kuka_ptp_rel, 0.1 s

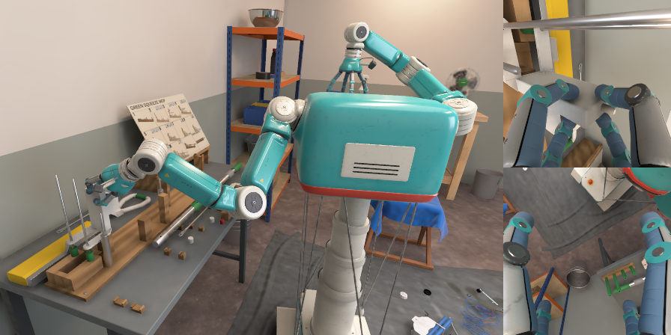R joints 112 20 -45 94 113 -115 17, 290 23 449, 0 0 -100, 0 100 0, 126, tips 0 -73 123, 72 0 123, 0 72 123, -72 0 123. L joints -39 15 115 98 55 -78 -158, -257 762 209, 10 80 -60, -60 53 60, 26, tips 0 20 123, 20 0 122, 0 -19 122, -19 0 123. Torso joints 432. Base. Camera -920 296 584, 93 7 -37, 9 -99 4

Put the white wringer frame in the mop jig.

L: PTP_REL {A1 0.36, A2 -0.39, A3 -0.33, A4 -0.32, A5 -0.09, A6 0.74, A7 -0.51}
L: GRIP(11.3)
